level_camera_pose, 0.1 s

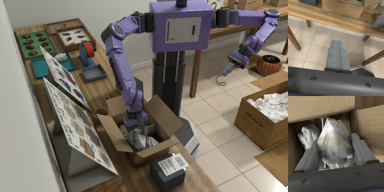R -23 895 813, 10 98 -19, -88 0 -47, 61. L 415 748 1125, -71 54 -45, -53 0 85, 0. Base. Camera 1013, 0 62 78, 100 0 0
R494724453510598481412500453061 L604687531429554455447500585000 B500500500

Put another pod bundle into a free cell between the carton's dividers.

R494727453510598481412500453059
